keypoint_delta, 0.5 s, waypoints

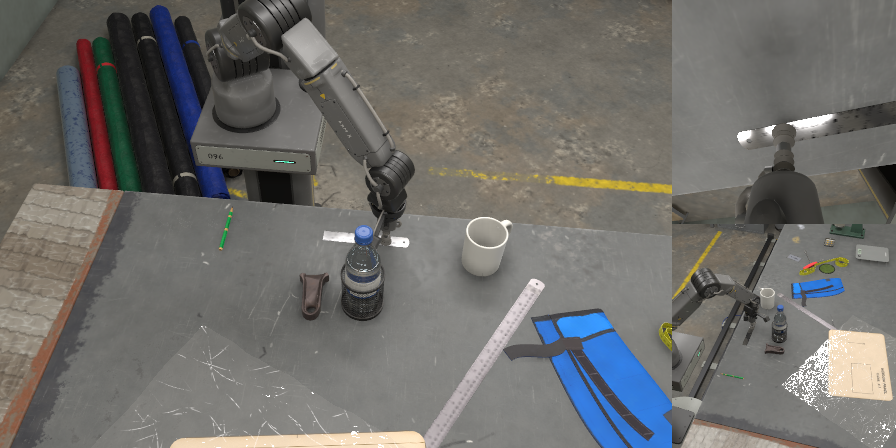R 85 1104 887, 0 100 0, -99 0 13, 0. Base. Camera 1104, -1 76 65, 100 2 0

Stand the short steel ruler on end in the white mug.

R533363489606456445612476449
